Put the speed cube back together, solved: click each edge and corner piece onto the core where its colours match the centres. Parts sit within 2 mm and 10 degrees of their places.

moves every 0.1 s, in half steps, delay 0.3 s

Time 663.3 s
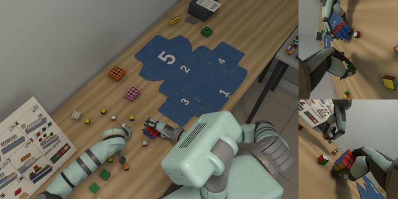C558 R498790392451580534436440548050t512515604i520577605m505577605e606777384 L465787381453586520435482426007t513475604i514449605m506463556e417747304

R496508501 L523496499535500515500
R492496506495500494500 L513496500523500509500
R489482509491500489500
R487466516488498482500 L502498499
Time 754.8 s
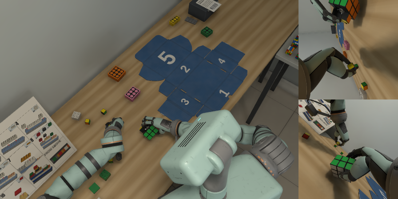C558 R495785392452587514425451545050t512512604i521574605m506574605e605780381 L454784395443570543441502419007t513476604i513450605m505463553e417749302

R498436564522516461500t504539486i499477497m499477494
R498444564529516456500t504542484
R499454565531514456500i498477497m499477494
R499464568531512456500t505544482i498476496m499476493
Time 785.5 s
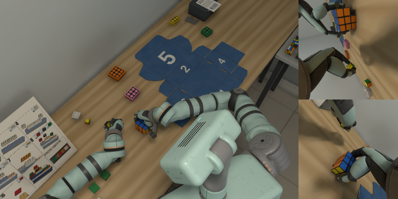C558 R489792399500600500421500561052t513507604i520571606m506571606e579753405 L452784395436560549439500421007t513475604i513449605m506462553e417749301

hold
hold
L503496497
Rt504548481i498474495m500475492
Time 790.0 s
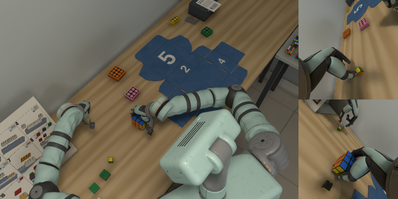C558 R485785401500600500421500561050t512509604i520571605m505572605e576750406 L428785405494600502485501401018t513482605i513440606m506464562e416740309

R508506494 L503512497
R514518486500498500500 L502526499
R520522481 L502534499498500501500
R525520480 L502538499t500497500i500503500
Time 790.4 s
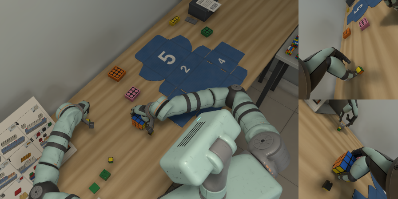C558 R486786401500600500421500561050t512509604i520571605m505572605e576750406 L428785405493600502485501401018t513482605i513440606m506464562e416740309

R523514484497500500500 L502532499t500495500i500506500
R520506486 L502520499t500495500
R514500489503500503500 L502510499t500495500i500506500
R511498491506500508500t505542486 Lt499496500i500506500
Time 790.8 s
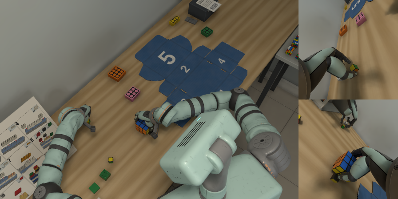C558 R490791397500600500420500560050t512509604i520571605m505572605e580753405 L428794405493600501485500401016t513481605i513441606m506464562e418744309

R512494490514500517500 Lt499496500i500506500
R515492490522500531500 Lt500499499i500503499
R518492488529500538500 L503494497t501495499i501506498
R520494484531500542500e560540469 L507486496501502504500t501491497i501509496m500500498
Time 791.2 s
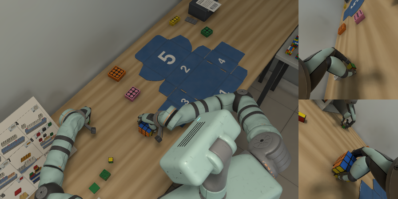C558 R493791395495600503420495560050t513509604i520571605m505572605e583755404 L427796405493600501485500401008t513476605i513447606m506464562e419745309

R522498482531500542500e560538466 L518468493502504509500t501488497i502510497m500500497
R520502484528500537500 L530456489504504515500
R516510487517500525500 L548460479507506528500i502510497m500500497
R511520491509498511500t504543485i498476496m499477494 L564468468509510539500m500500497
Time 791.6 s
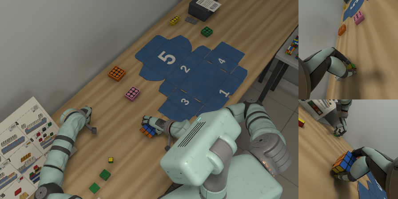C558 R495790393467592523427460556050t514509604i520571605m505571605e595763399 L429794405491600502484500401007t513476604i513449605m506464561e418745309

R508524494t504544483i498474495m499475493 L575480459508512545500
R505526496t504547480i498471495m499472492 L580490456511512548500
R503526497t504546479m500470491 L578494457512512550500m500500497
R502524499m500468491 L578498457514512548500
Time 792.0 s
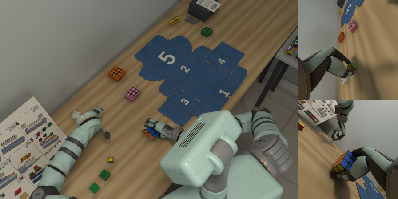C558 R498790391453582534435442549050t514512604i519574605m505574605e603768393 L439787399468594508478501403006t513475604i514448605m506463557e416742307

Ri499466495 L578506457514512548500
L575508459515510547500
R498514501497500497500 L560508466513508538500t502489497m500499499
R497506503 L542504476510506528500
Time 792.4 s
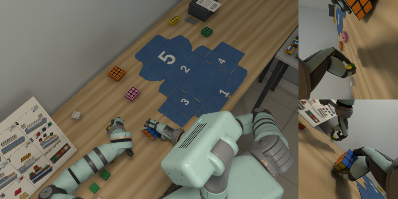C558 R498791391453581534435442549050t513516603i520578605m506578605e604769393 L456786390437575522468501405006t513475604i514448605m506463555e420748309

R493494504495500494500 L523502487505504516500
R491480508491500489500
R487460516484500480500e465462536
R485442525474502472500i497471495m498471492e454442551
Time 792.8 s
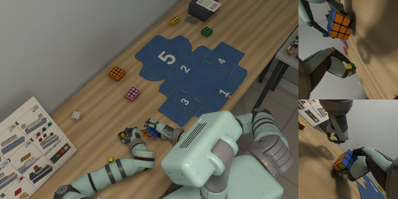C558 R498790391454582533434443550050t513515604i521577605m507577605e603769393 L468787384422554532462501407007t513475604i514448605m506462553e428760312

R489442550467508472500e461430550
R495450579464516475500t506546480i497473495m498473492e473424546
R497468598467524472500t506545481i497474496m498473493e471430537
R497486603475528469500e460442527
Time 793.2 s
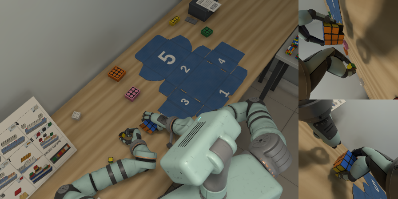C558 R495782396469593519428464559050t513512604i521574605m507574605e596762400 L468787384422553532462501407007t513475604i514448605m506462553e429761313

R497498585484524471500
R499504555494516477500
R500504526500508487500
Rt503545482m500474493
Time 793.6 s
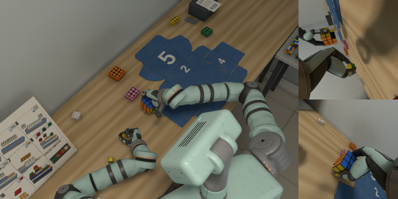C558 R495778418492600501436494576050t514512604i519574605m505574605e589746408 L468787384422553532462500407007t513475604i514448605m506462553e429760312

hold
hold
hold
hold
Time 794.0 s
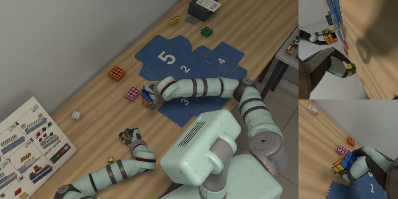C558 R495779423500600500439500580050t514511604i519574605m506574605e584743409 L468787384422553532462501407007t513475604i514448605m506462553e429760312

Rt504544482i499475496m499475493
L500498497
R500496497
hold
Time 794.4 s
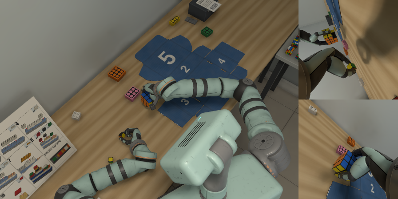C558 R495779423500600500439500579050t513511604i520573605m506574605e584743409 L468787384422553532462500407007t513475604i514448605m506462553e429760312

hold
R501514514500502500500t504543484i497476497m498476494 L512500521
R501534530498504501500t503534490i498482498m498481496 L528506544e528498544
R503548536498504501500t501512499i499494500m499493500 L540516558e541500554
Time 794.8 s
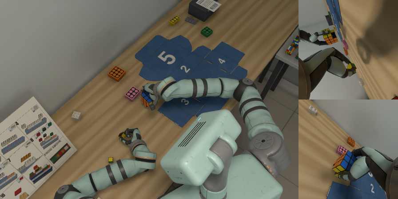C558 R495779423500600500439500579050t513511604i521573605m507574605e584743409 L468787384422553532462500407007t513475604i514448605m506462553e429760312

R504550533500504503500t500499500i501500500m501500500 L544524560500502503500e549504550
R502536519t500499500i501501500m501501500 L535530536502502506500e538506534
R503520503t500499500i501502500m501502500 L523532509t502492498i501508498m500500499
R499506496i500503500m500503500 L513524497501502502500t500497499i500503499m500500499
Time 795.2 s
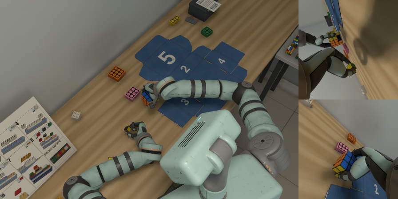C558 R495787429499600499441500581052t512510604i520573605m506574606e584747408 L474790394421553532462500407007t513475604i514448605m506462553e435761320

R499500496498500501500t501496499i500506500m500506500 L509516492t500501500i500499500m500500501
R502498499494500508500t501488499i499509500m499509500 L508510494i500499500m500500501
R504498502487500519500t500491500i499506500m499506500 L505502496t500502500i500498500
R505498503477498532500t500495501i499501500m499501500 L507484496t500502500i500498500
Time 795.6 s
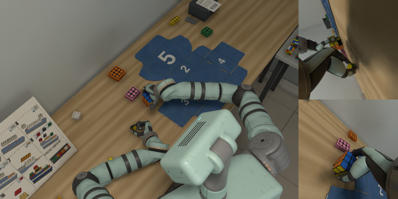C558 R495792431498600499442500581057t512507604i521576605m507577606e585750407 L479796397420550533461500408007t514475604i513448606m506462553e441763324

R507498505472498541500t500501501i499497500m499497500 L512468493t500506500i500494500m500500501
R508498504469498544500t500502500i500496500m499496499 L509460485490506500500i500494500m500501504
R508500504469498544500i500496500m499496500 L501458479477512501500m500500505e478472505
R505500503470498542500m500497500 L487468475464518501500m500500505
